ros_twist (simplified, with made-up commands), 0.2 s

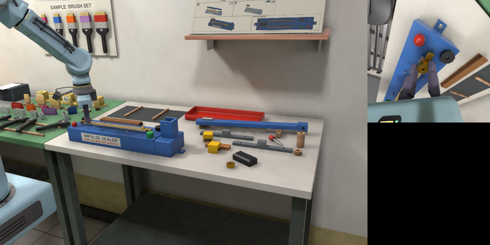R 558 108 80, -1 1 -100, 72 69 0, 21. Base. Camera -286 -693 454, 84 41 -35, 42 -90 -5

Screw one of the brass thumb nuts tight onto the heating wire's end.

twist: {linear: {x: 0.013, y: -0.020, z: 0.000}, angular: {x: 0.01, y: 0.00, z: -2.20}}
gripper: {position: 0.013}
cmd_vel: {linear: {x: 0.000, y: 0.000}, angular: {z: 0.00}}
